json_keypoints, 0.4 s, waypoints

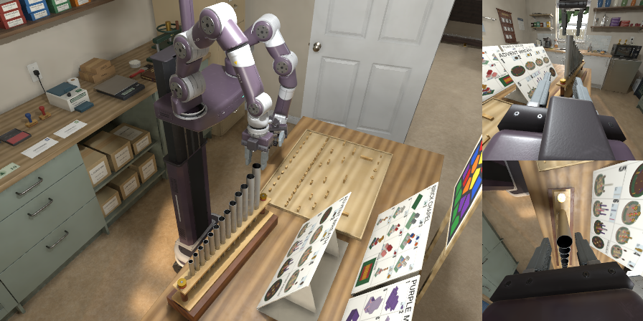R 385 -261 358, 2 -7 -100, 100 4 1, 47. L 333 -1 261, 30 -95 9, -94 -31 -14, 45. Base. Camera 810 -1109 1147, -38 67 -63, 87 49 0
{"right": {"points": [383.1, -252.0, 477.6, 351.2, -261.9, 357.5, 418.6, -259.2, 358.3]}, "left": {"points": [296.6, 113.0, 250.2, 302.5, -11.1, 255.9, 363.8, 9.5, 265.3]}, "base": [0.0, 0.0, 0.000]}

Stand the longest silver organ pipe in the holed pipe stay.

{"right": {"points": [329.4, -251.0, 551.8, 280.1, -262.1, 432.0, 380.4, -257.9, 432.3]}, "left": {"points": [295.7, 113.3, 250.5, 301.6, -10.8, 256.2, 362.9, 9.7, 265.6]}}
